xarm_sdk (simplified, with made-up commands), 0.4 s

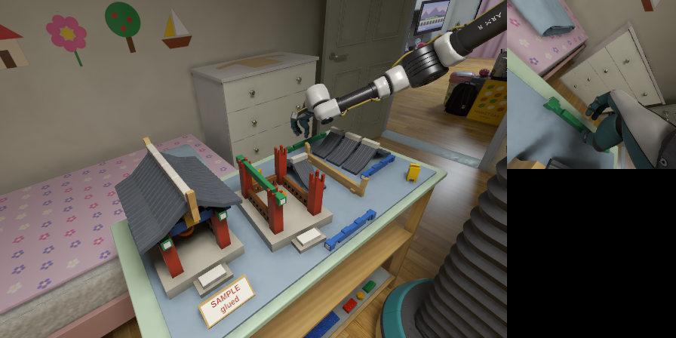R 241 -741 74, -27 -5 -96, 17 -99 1, 26, tips 15 26 124, 24 67 125, 6 68 125, -10 40 66, -21 39 59. Base. Camera 807 64 545, -32 -77 -55, -91 42 -7
arm.set_servo_cartesian([240.8, -741.3, 74.3, 179.7, 16.0, 9.6])
arm.set_gripper_position(234)
arm.move_thumb(15.2, 26.1, 124.0)
arm.move_index(24.0, 67.4, 125.3)
arm.move_middle(6.1, 67.8, 125.3)
arm.move_ring(-9.6, 40.0, 66.3)
arm.move_little(-21.3, 39.1, 59.5)
base.move(0.0, 0.0, 0.0)

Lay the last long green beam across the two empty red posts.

arm.set_servo_cartesian([210.7, -752.2, 66.7, 180.0, 15.1, 9.8])
arm.set_gripper_position(231)
arm.move_thumb(15.3, 25.9, 124.0)
arm.move_index(23.7, 67.1, 125.0)
arm.move_middle(6.0, 67.8, 126.0)
arm.move_ring(-9.7, 40.2, 66.5)
arm.move_little(-21.5, 39.1, 60.2)
base.move(0.3, 0.1, 0.0)
